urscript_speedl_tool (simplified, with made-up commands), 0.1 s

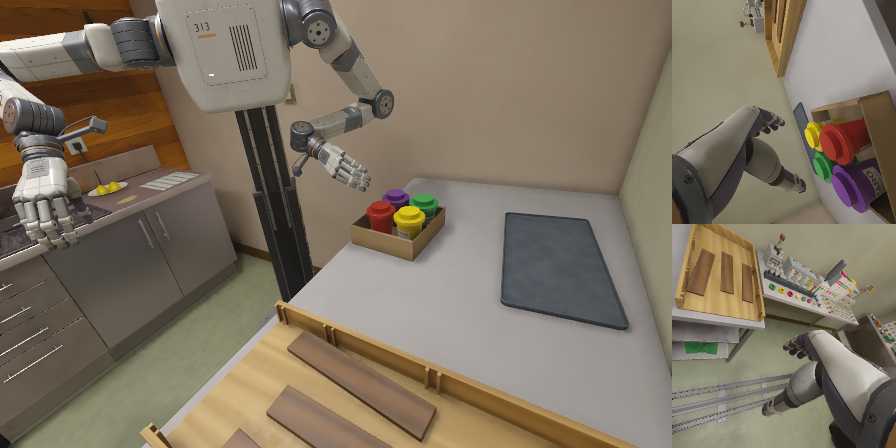R -534 225 514, 0 100 -1, 38 0 -92, 91, tips 15 -6 125, 21 100 126, 4 99 126, -13 100 122, -28 99 105. L 32 311 822, 84 54 4, -3 -3 100, 93, tips 15 7 124, 21 -100 126, 4 -101 126, -13 -102 122, -27 -98 105. Base. Camera 512, -6 48 88, 99 13 0

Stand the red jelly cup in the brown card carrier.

halt
